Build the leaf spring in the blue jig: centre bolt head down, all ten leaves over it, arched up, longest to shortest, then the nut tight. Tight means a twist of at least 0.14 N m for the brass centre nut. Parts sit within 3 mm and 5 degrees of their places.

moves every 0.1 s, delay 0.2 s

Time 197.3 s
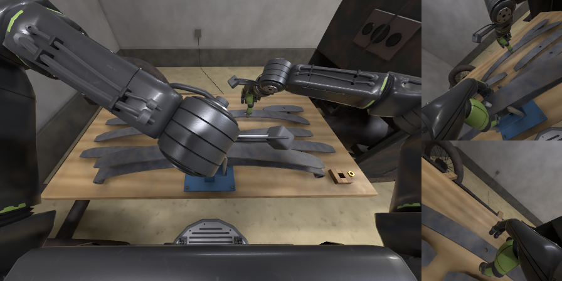C552 R539592363500600505499495600064t515507624i524586625m506586625r490540566l478540560e605540295 L501579296497600501502501400026t515474624i524431625m506435625r490457556l478458551e435511300 E500552

hold
hold
hold
R500505499t500505500i500494500m500495500 L499500499t501490498i499505499m500503499
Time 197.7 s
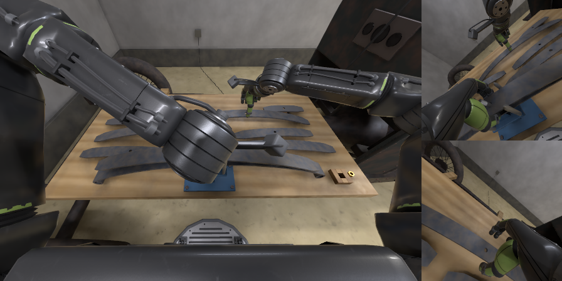C552 R539592363500600505499495600064t515507624i524586625m506586625r490540566l478540560e605540295 L501580296497600501502501400026t515474624i524431625m506435625r490457556l478458551e435512300 E500552

R501511500500501500500 Lt501500500i500500501m500501500
R502516500t500505500i500494500m500495500 L499499499t500502500i500498500m500498500
R501518500t500504500i500495500m500495500 L499500499t500503500i500495500m500496500
R500515500t500504500i500495500m500495500 L499502499t500507499i500488500m500486499r500501502l500501501
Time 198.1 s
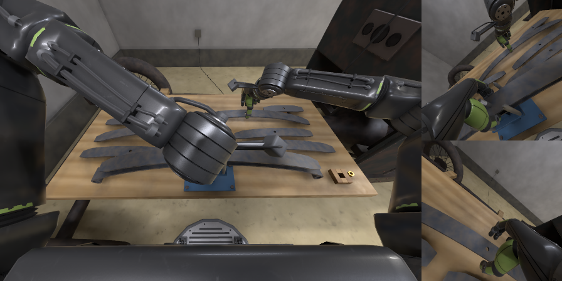C552 R540598363500600505500495600054t515512624i524580625m506581625r490540566l478540560e605543296 L501581296498600502502502400033t515480625i524430625m506434625r490457556l478458551e435512301 E500552

R499510500t500504500i500495500m500495500 L499502499t500515499i500479500m500476499r500503503l500500503
R499504499t500504500i500496500m500495500 L499502499t500515499i500487500m500473500r500502506l500501503
Rt500504500i500496500m500495500 L499503499t500508500i500496500m499482500r500501504l501503504
Rt500504500i500496500m500495500 Lt500501500m500499500l501502505
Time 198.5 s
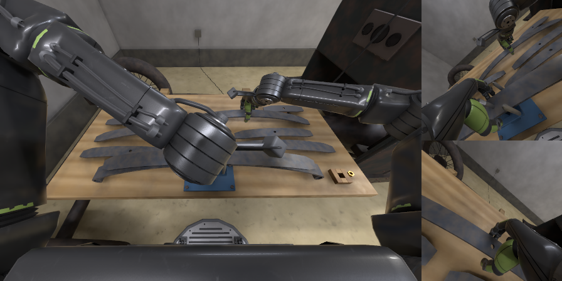C552 R540602364500600505500495600044t515516624i524575625m506575625r490540566l478540560e605545296 L501582297498600501502502400065t515492624i524412625m507412624r490459559l478459554e436512301 E500552

Rt500504500i500501500m500495500 L499498498m500506501r500500502
Rt500504500i500501500m500498500 L499490498m500507501r500500502
Rt499504500m500501500 L499479499500500499500r500500502l500500502
Rt499504500 L498467499499500498500r500500502
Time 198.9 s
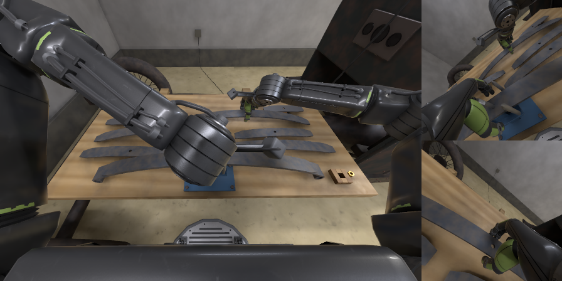C552 R540602364500600505500495600037t516521624i524575625m506571625r490540566l478540560e605545296 L501581296498600501502501400065t515493624i524414625m506412625r490459563l479461558e435512301 E500552

R499498499t500505500 L495460501r500500502
Rt500501500 L485461508499501499500r500500502
Rt501505499i499497500m500496499l501500499 L474466516
Rt501512497i499493499m500492498r500500497l501500497 L463476523500500499500
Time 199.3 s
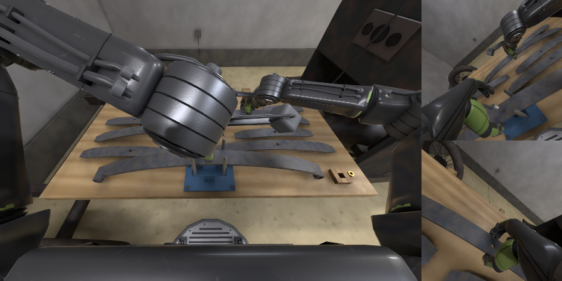C552 R540602364500600505500495600035t515524625i524575625m506573626r490540566l478540560e605546296 L497563299500600500501500400064t515493624i524414625m506413625r490460565l479461560e426508296 E500552

Rt501518495i499490498m500490497 L457486526e449515482
R499496499r500500497 L455490528
R499492499t501517496i499492499r500500497l500500498 L456489528
R499488500t501516496l500500498e499492500 L456489528
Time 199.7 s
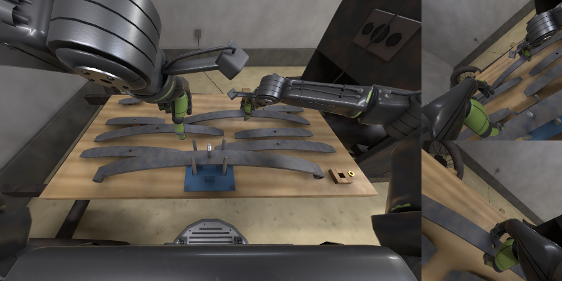C552 R540602363500600505500495600029t515527624i524572625m506569625r490540563l479540557e605545296 L479557311501600500501500400064t515493624i524414625m506413625r490459566l479461560e404514288 E500552

R499484500r500500497l500500498 L456489527
R499483499r500500497l501501498 L455489527
R500481498 L455489527
R500484499r500501498l500501498 L456489527
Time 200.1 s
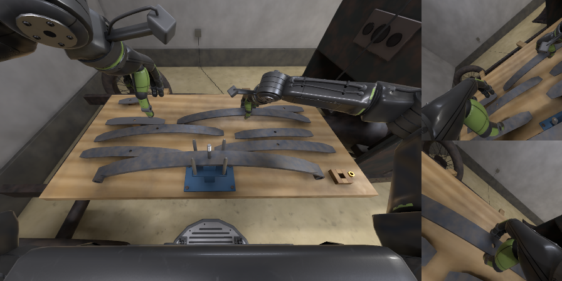C552 R540599363500600505500495600029t515526624i523573625m506569625r490540560l479540554e605543296 L462553323501600500501500400064t515493624i524414625m506413625r490459566l479461560e389523278 E500552

R500488500 L457489527e486510485
L458489527e489507487
R500494499i500491498r500501498l500501498 L461490525
L469492519
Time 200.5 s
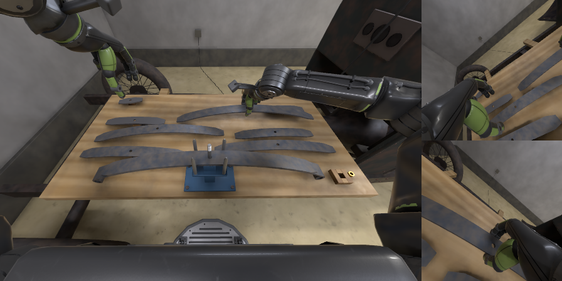C552 R540595363500600505500495600029t515527624i523573625m506569625r490541558l479541552e605542295 L443548336501600500501500400064t515493624i524414625m506413625r490459566l479461560e382528271 E500552

L479494512
Rr499502499 L490496505
hold
hold
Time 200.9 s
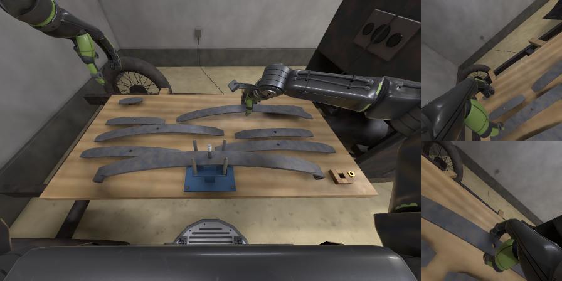C552 R540595363500600505500495600029t515526624i524572625m506569625r490543556l478542551e605542295 L433546342500600500501500400064t515493624i524414625m506413625r490459566l479461560e381530270 E500552

hold
hold
hold
hold
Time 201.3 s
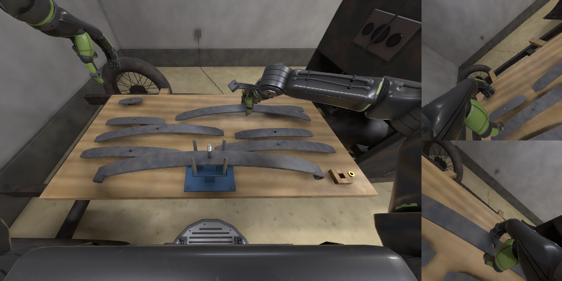C552 R540595363500600505500495600029t515526624i524572625m506569625r490543556l478542551e605542295 L433546342500600500501500400064t515493624i524414625m506413625r490459566l479461560e380530270 E500552

R501495499 L502498498
hold
hold
hold
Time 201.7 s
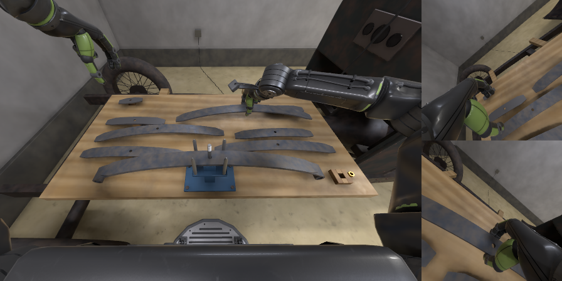C552 R540595363500600505500495600029t515526624i524572625m506569625r490543556l478542551e605542295 L433546342500600500501500400064t515493624i524414625m506413625r490459566l479461560e381530270 E500552

R500489499
R499481498
R495471494
R489466488
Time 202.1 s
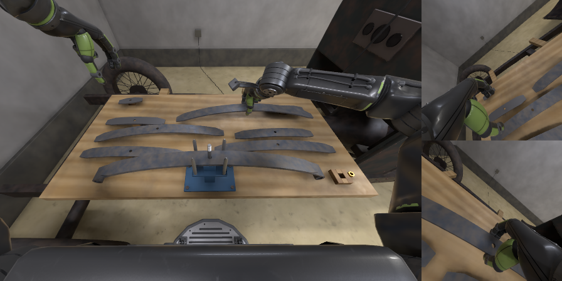C552 R540592363500600505500495600029t515526624i524572625m506569625r490543556l478542551e605541295 L433546342500600500501500400064t515493624i524414625m506413625r490459566l479461560e381530270 E500552

R481464480e490481503
R473467473499501500500e486479505
R468470468e482480507
R467474466t503516496e479481508
